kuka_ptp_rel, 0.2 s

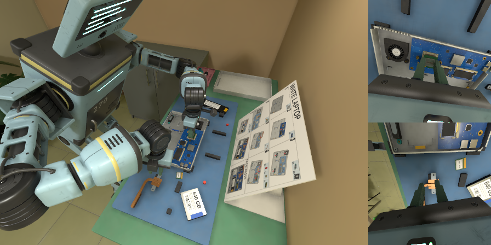R joints 128 47 -102 110 -80 87 -39, 460 -220 64, -10 -2 -99, 97 20 -10, 26. L joints 106 13 -75 86 77 -101 71, 522 24 44, 0 0 -100, 1 -100 0, 22. Torso joints 386. Base. Camera 666 -494 646, -24 67 -71, 94 34 1

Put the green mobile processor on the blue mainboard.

R: PTP_REL {A1 -0.21, A2 3.36, A3 0.04, A4 -1.43, A5 0.20, A6 0.42, A7 1.40}
L: PTP_REL {A1 -0.07, A2 -0.02, A3 -0.06, A4 -0.07, A5 -0.08, A6 0.09, A7 -0.05}
L: GRIP(12.5)
